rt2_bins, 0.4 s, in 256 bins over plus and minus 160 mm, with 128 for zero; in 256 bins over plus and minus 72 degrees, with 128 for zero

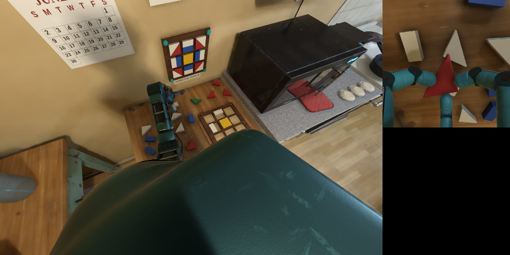R 500 -295 77, 2 0 -100, -51 86 -1, 30, tips 0 -25 137, 19 11 136, -20 11 136. Base. Head -46 62. Camera 74 -46 742, 32 -33 -89, -72 -69 0

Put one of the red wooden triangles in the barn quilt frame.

0 50 82 131 129 128 82 229 128 128 128 128 128 129 127 128 129 128 128 128 128 128
